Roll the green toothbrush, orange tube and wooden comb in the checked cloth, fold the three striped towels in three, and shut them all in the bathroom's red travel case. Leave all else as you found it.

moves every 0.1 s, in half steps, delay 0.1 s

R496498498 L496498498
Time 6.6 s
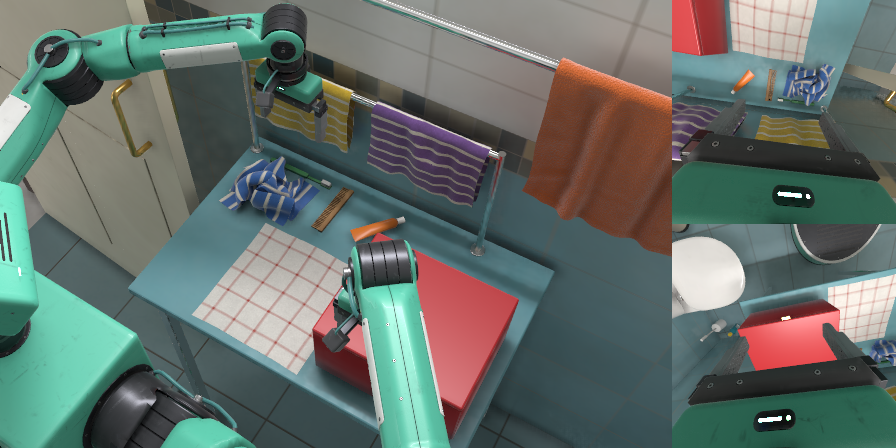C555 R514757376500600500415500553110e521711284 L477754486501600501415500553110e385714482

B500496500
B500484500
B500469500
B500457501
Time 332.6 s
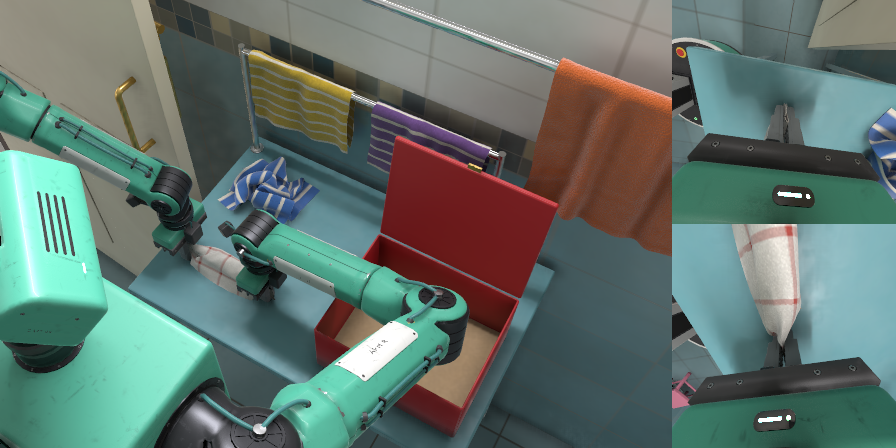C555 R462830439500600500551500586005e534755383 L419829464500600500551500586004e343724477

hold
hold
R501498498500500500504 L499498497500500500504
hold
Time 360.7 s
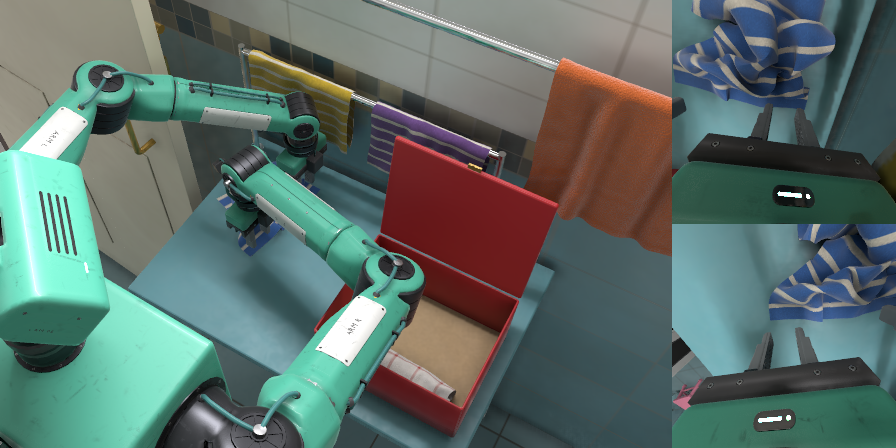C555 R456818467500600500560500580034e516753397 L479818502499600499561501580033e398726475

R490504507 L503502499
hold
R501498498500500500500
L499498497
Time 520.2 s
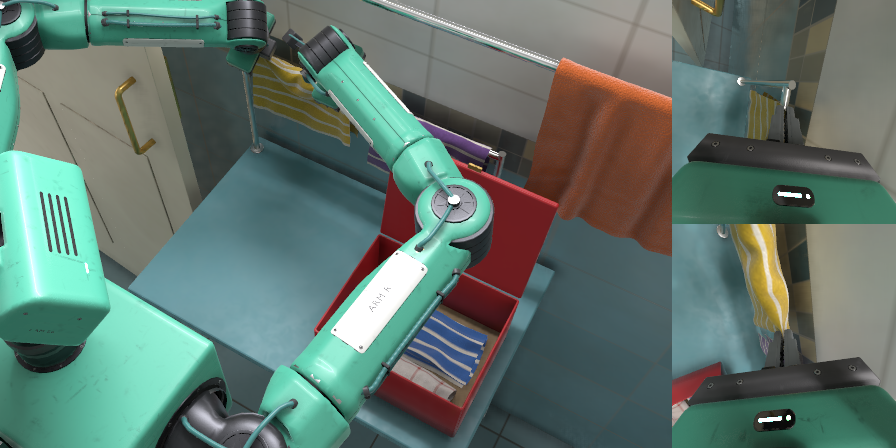C555 R503750503516586549543450575003e537701392 L457750531496581558543449575003e370692478

hold
hold
hold
hold
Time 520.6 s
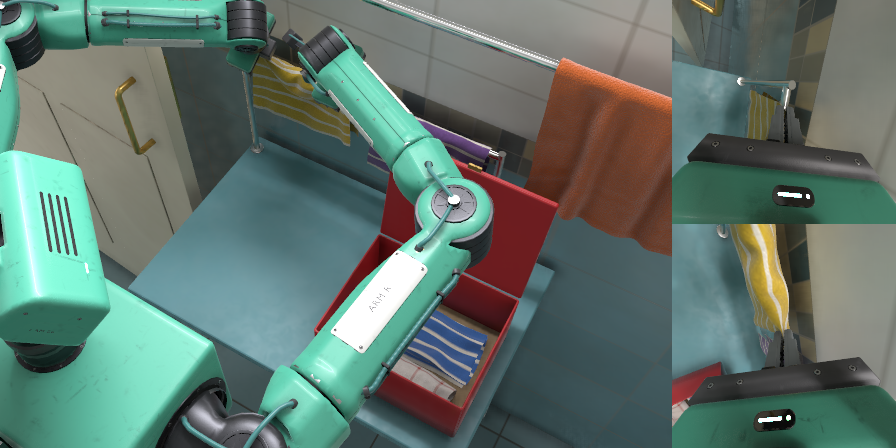C555 R503750503516586549543450575003e537701392 L457750531496581558543449575003e370692478

hold
hold
R498500490 L495500491
R494504484 L491504487
R493510481 L487508485
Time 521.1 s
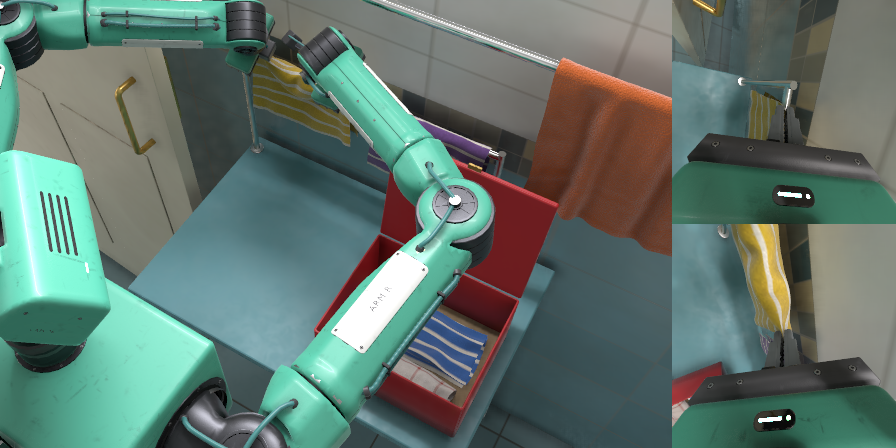C555 R503751502516586549544450575003e537701392 L457751530496581558543449575003e369692478

R491514481 L487512485
R494518484 L490516489
R498520490 L494518493
R500522496 L498522495e508506501
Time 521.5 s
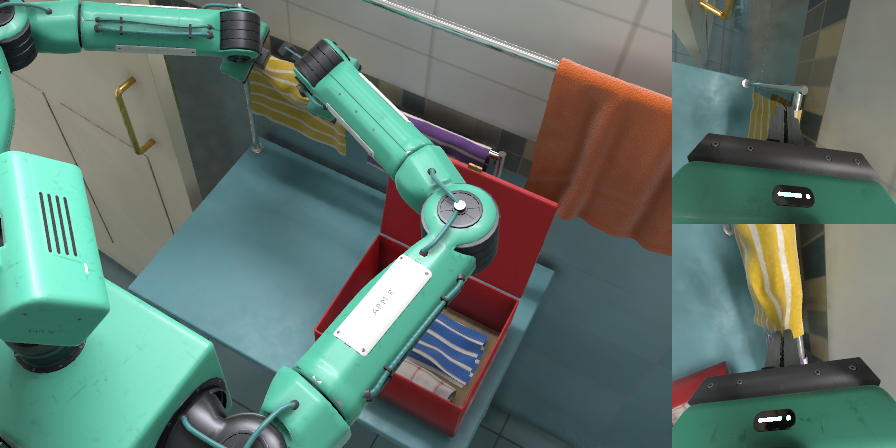C555 R501754499516586549543449575003e539703391 L454754528496581558543449575003e367693479

R500524496 L500524496
R501522498 L502520496
R503516499 L503516499
R502510501 L503510503
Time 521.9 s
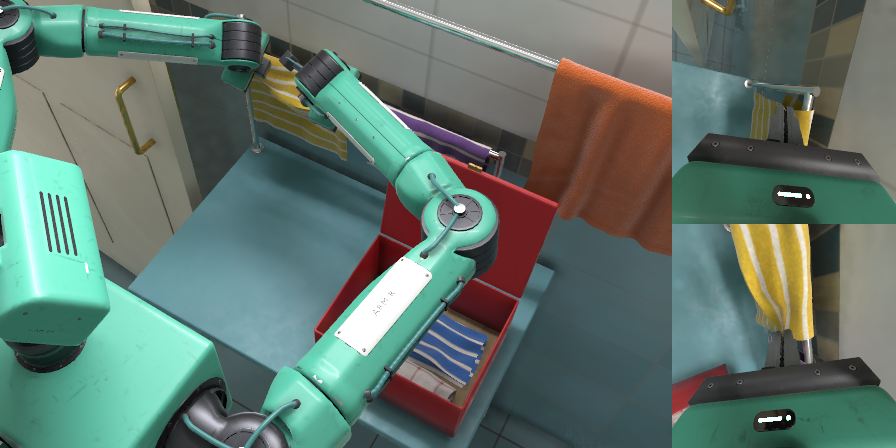C555 R502760499516586549543450575003e539705391 L454759528496581558543449575003e367694479

R504506502 L502506501
R502502501 L501502498
hold
hold
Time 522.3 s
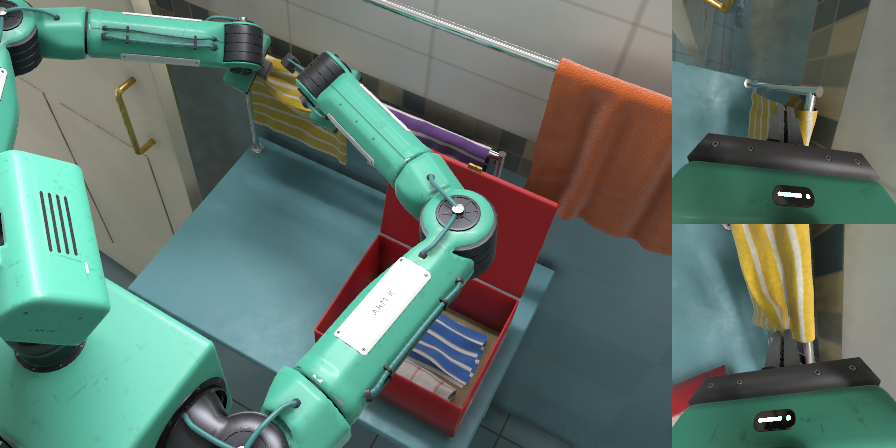C555 R502761500516586549543450575003e539706391 L455761529496581558543449575003e368696479

hold
hold
hold
hold
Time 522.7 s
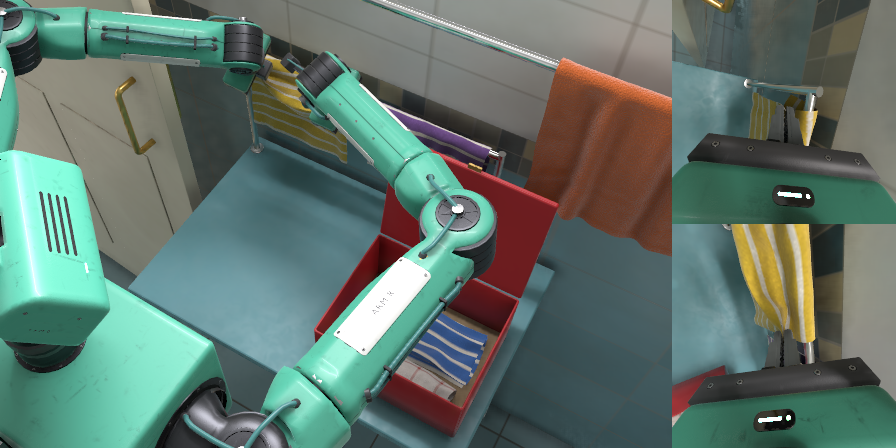C555 R502761500516586549543450575003e539706391 L455761529496581558543449575003e368696479

hold
hold
hold
hold
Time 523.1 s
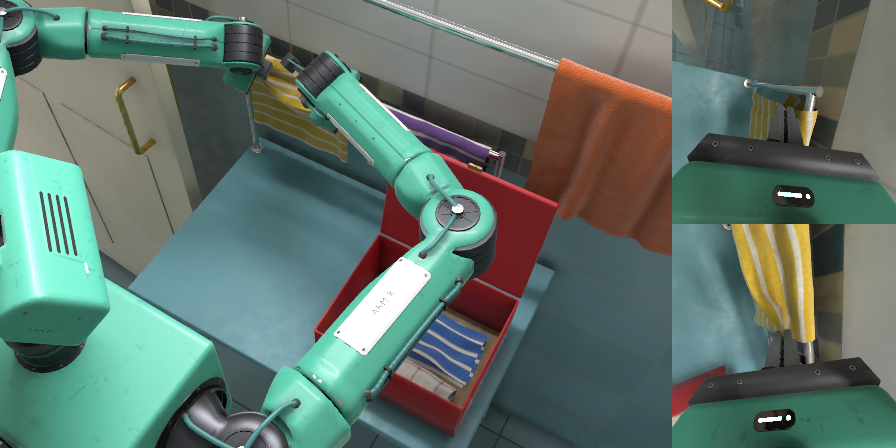C555 R502761500516586549543450575003e539706391 L455761529496581558543449575003e368696479

R500500496498498499505 L500498496500500500510
R499502493498498499508 L498500495500500500508
R497502492 L496500494
R497500492500500500504 L497500492502500501504
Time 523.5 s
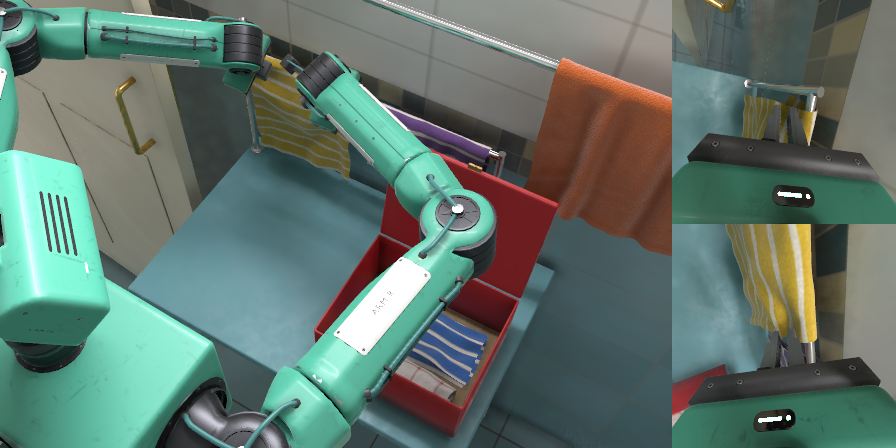C555 R502762499516586548543450575011e539707391 L454761528496581558543449575011e368696479

R497498492 L497498492
R497498492 L499498493
R499498493 L498498495
hold
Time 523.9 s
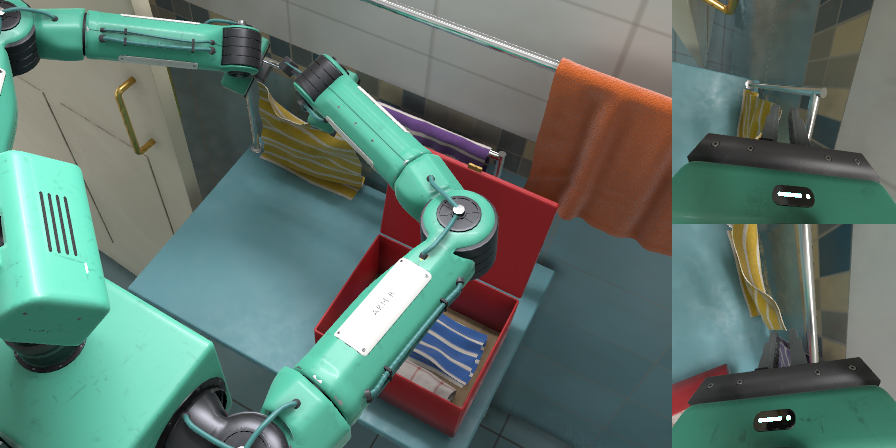C555 R501762498516586548543450575015e539707391 L454761527495581558543449574015e367696479

hold
hold
hold
hold
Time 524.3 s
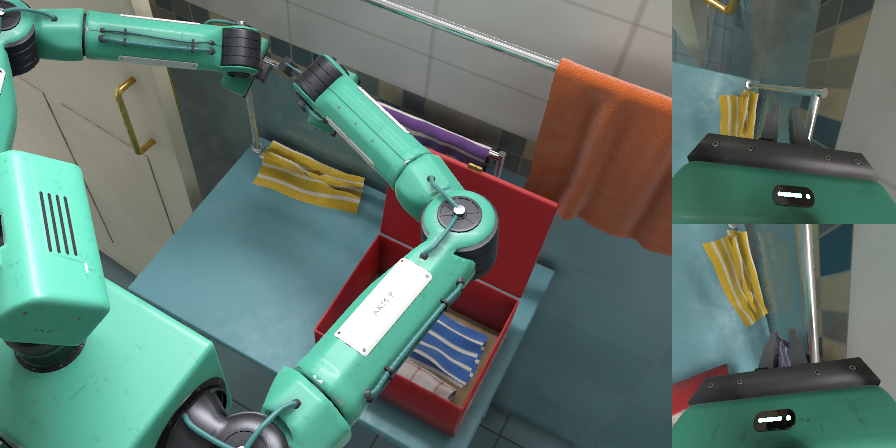C555 R501762498516586548543450575015e539706391 L454761527495581558543449574015e367696479

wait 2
R497492492502500501505 L497490492498500499504
R494482489502502501511 L495482487498500499511
R495470487 L493470486
R496464489500500500504 L496462489500500500504
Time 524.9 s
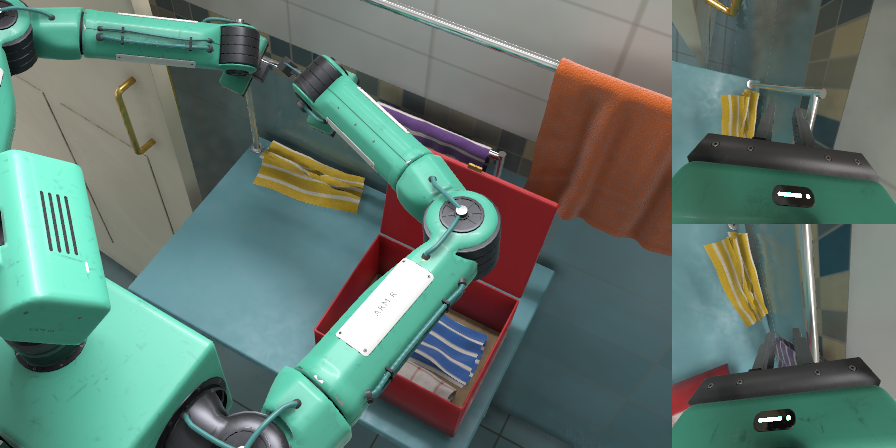C555 R500760497516586549543450575026e540706390 L453760526496582558543449575026e366695479

R498458495 L500456496
R502458501499500502504 L502458501500500500504
R506470505 L506470505
R509484509 L511484509
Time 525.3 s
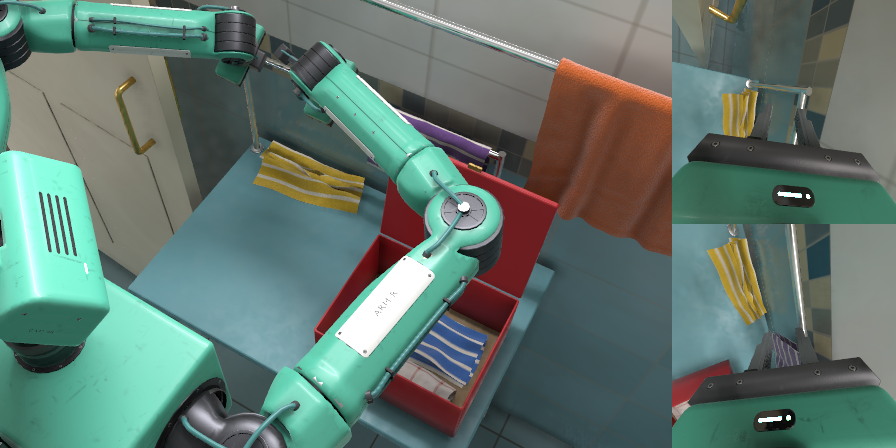C555 R500752497515586548544450575034e540702390 L453751525496582558543450575034e365692478

R513496515 L518494513e529496500
R518498519 L523500517
R517500516 L520500514
R512500512501500498503 L514502508500500500503
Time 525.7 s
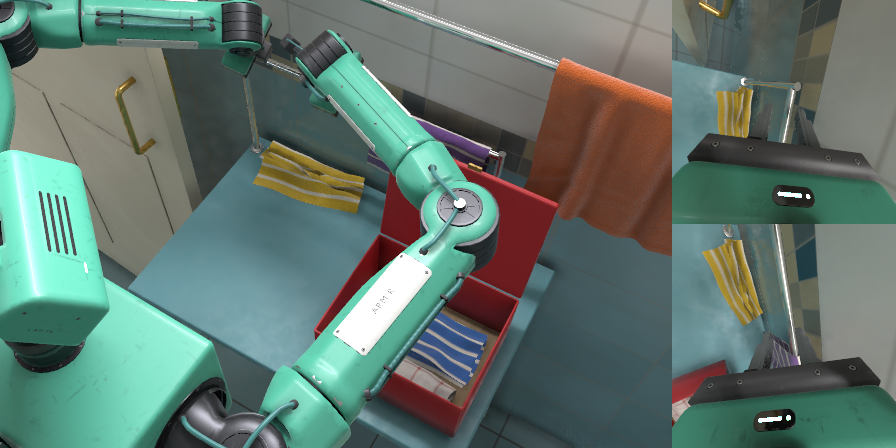C555 R503751500515586548544450575034e539701391 L456750529496582558543450575034e369691478

R505498504 L508498501
hold
R500496496502500501500
L501498498
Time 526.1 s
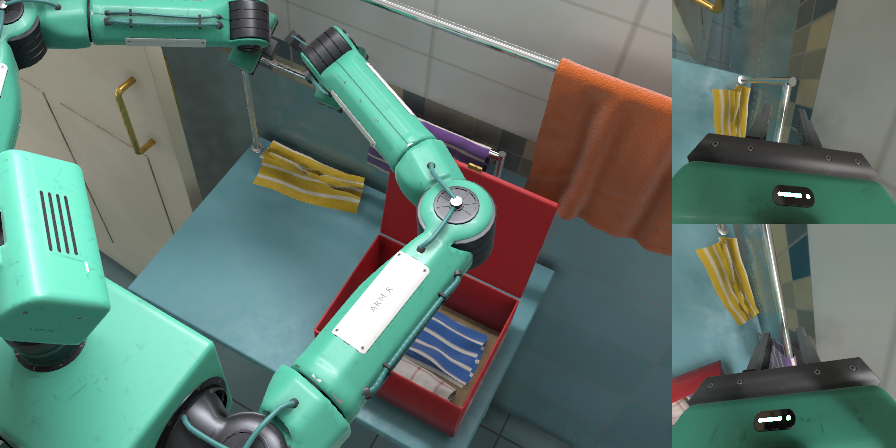C555 R504751502516586548543450575037e538702392 L458750530496582557543450575037e371691478

L501498498
hold
hold
hold
hold
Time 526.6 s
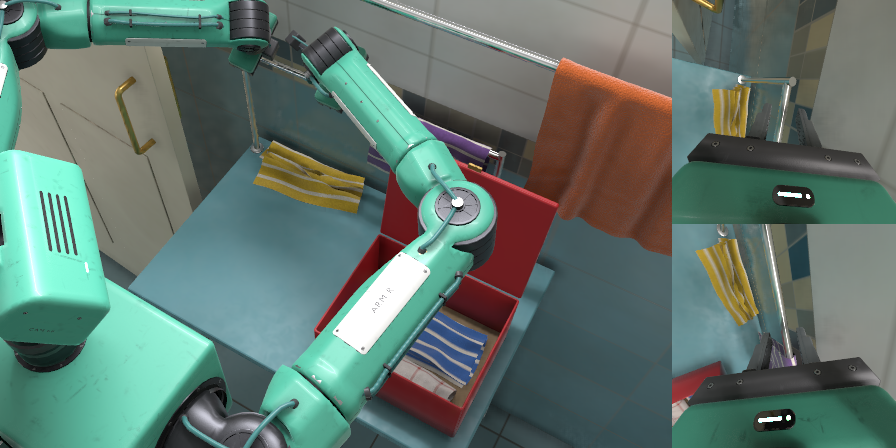C555 R504751502515586549544450575037e538702392 L458750530496582557543450575037e371691478

R491494476500500500496 L493494477502500501496
R480490456500500500490 L485490456502500501490
R476488445 L480490443
R476498445498500499495 L483496440500502500495
